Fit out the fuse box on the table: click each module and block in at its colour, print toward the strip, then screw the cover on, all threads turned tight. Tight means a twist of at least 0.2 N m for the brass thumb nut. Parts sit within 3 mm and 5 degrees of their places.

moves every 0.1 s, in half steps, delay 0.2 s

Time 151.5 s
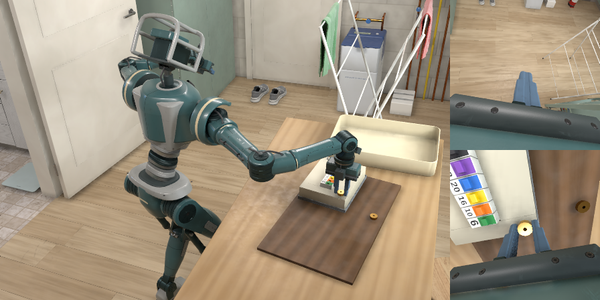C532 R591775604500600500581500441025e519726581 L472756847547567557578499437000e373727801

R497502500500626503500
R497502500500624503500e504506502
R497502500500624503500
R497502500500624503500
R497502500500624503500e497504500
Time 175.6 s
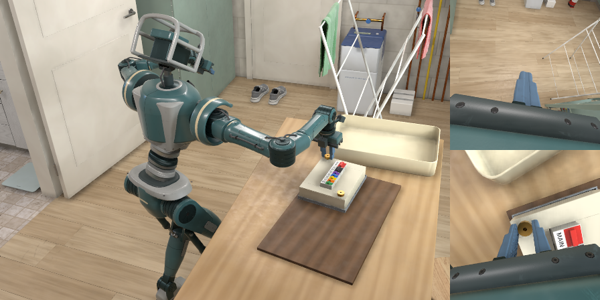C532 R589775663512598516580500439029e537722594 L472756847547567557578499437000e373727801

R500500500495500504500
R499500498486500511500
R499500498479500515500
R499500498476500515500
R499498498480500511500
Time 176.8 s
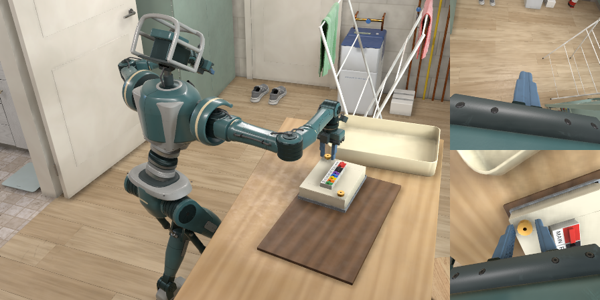C532 R589775663501600499580499439036e544722603 L472756847547567557578499437000e373727801

R500500500500392500500
R500500500500392500500
R500500500500390500500
R500500500500390500500
R499502498500390500500
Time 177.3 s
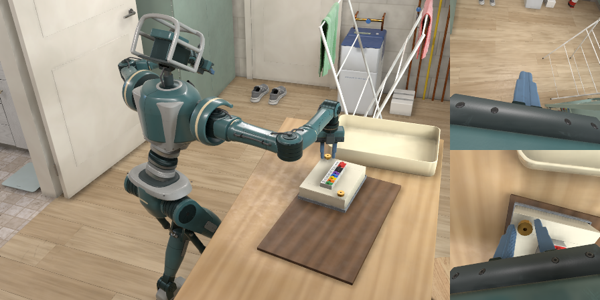C532 R589775663500600500600500504033e544722603 L472756847547567557578499437000e373727801

R500500500499390498500
R500500500499390498500
R500500500498388501500
R500500500498390501500e501494502
R500500500500390500500
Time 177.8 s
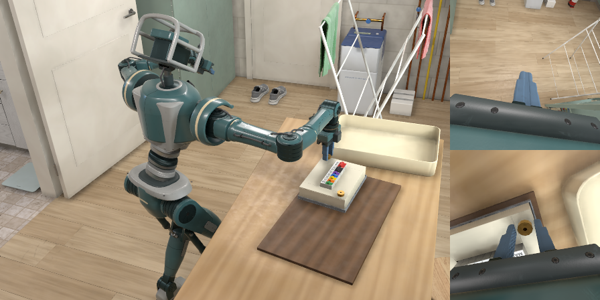C532 R589775663501600500552500586033e544722602 L472756847547567557578499437000e373727801

R500500500500390500500
R500500500500398500479
R501500502500434500500
R500500500500474500500
hold
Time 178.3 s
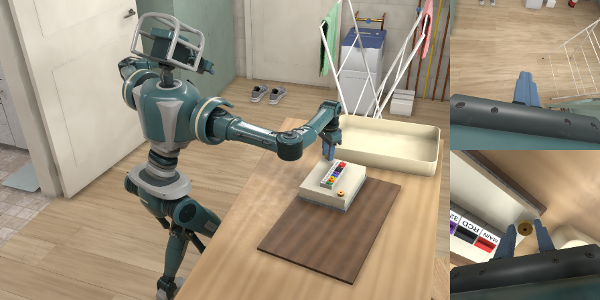C532 R589775663500600500458500591029e544721603 L472756847547567557578499437000e373727801

hold
R500502500
R500504500500508500500
R500504500500550500500
R500504500500596500500
R500504500500620500500
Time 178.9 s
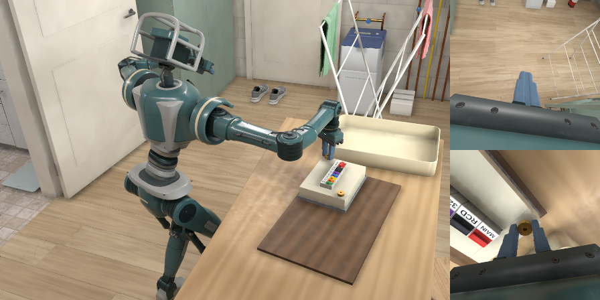C532 R589775663500600500449500586025e544721603 L472756847547567557578499437000e373727801

R500504500500626500500
R500504500500626500500
R500504500500626500500
R500504500500626500500
R500504500500628500500
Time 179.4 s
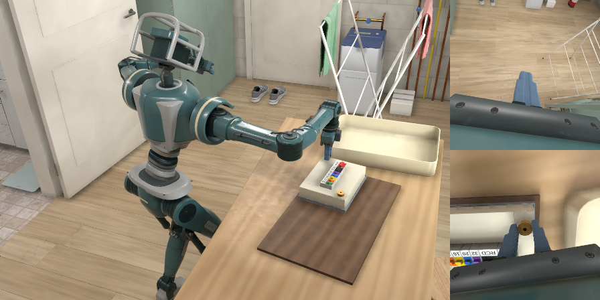C532 R589775663500600500544500590025e544722603 L472756847547567557578499437000e373727801

R500504500500628500500
R500504500500626500500
R500504500500626500500
R500504500502626499500
R500504500502628499500
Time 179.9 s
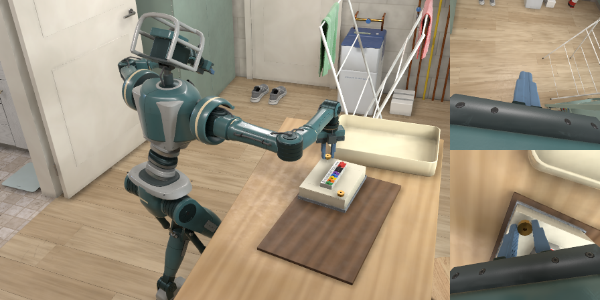C532 R589775663500600499600500499025e544722603 L472756847547567557578499437000e373727801

R500504500500628500500
R500504500501628502500
R500504500501626502500
R500504500500628500500
R500504500500626500500
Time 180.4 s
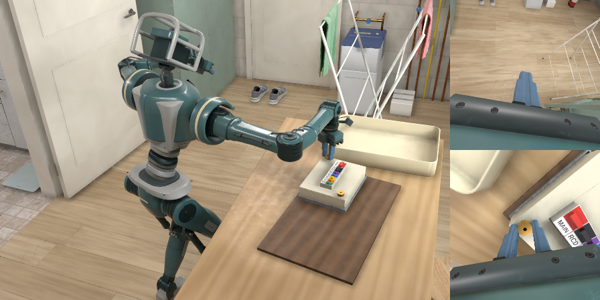C532 R589775663500600500543499410025e544722603 L472756847547567557578499437000e373727801

R500504500501626502500
R500504500502620499500
R500504500502576499500
Re499500496
R500504500501506502500
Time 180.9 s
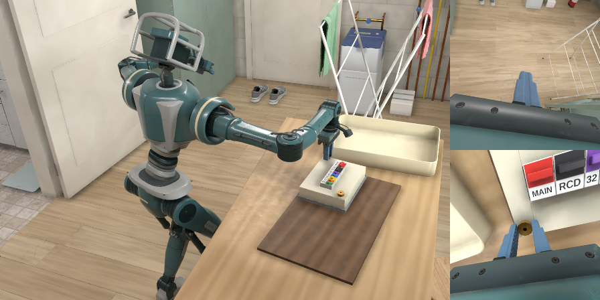C532 R589775663500600499439500421025e544722603 L472756847547567557578499437000e373727801

hold
hold
R500500500500500500500
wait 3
R500502500500456500510
R500502500500408500508
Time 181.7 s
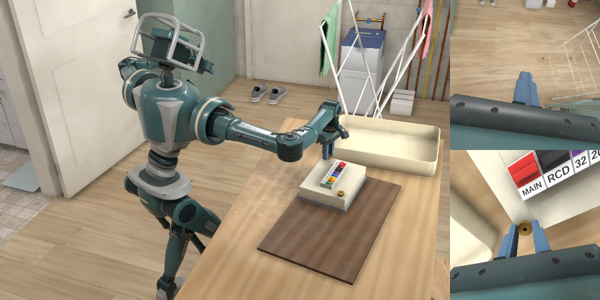C532 R589775663500600499429500430025e544722603 L472756847547567557578499437000e373727801

R500502500500386500500
R500500500500384500500
R500498500500384500500
R500498500500386500500
R500498500500384500500
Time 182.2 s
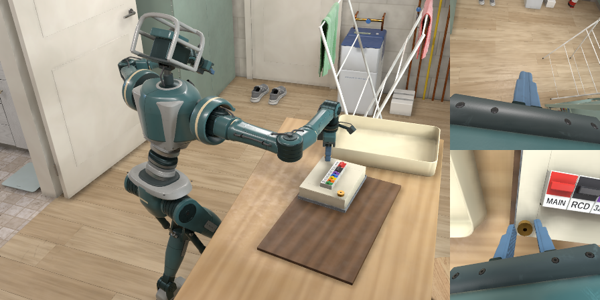C532 R589776663500600499494499400033e544723603 L472756847547567557578499437000e373727801

R500500500500384500500
R500502500500384500500
R500502500500384500500
R500500500500384500500
R500498500500384500500
